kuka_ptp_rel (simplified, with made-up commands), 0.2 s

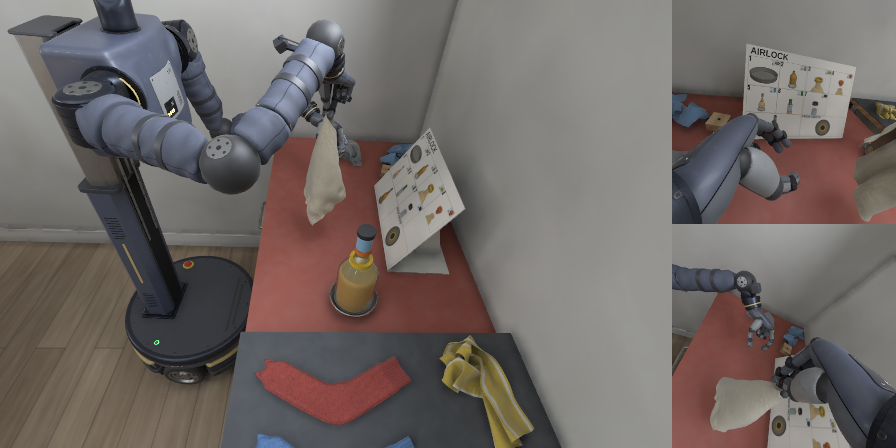R joints 91 31 -67 95 98 -77 -8, 518 -25 1173, 0 0 -100, 29 96 0, 0, tips 16 51 122, 25 52 126, 5 38 120, -10 43 56, -22 42 51. L joints 10 13 5 113 47 -73 31, 540 158 952, 10 -76 -64, -99 -13 0, 37, tips 15 -21 124, 24 -73 125, 6 -73 125, -10 -40 66, -21 -39 59. Torso joints 728. Base. Camera 508 -848 1572, 5 72 -69, 100 0 8

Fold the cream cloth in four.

L: GRIP(37.4)
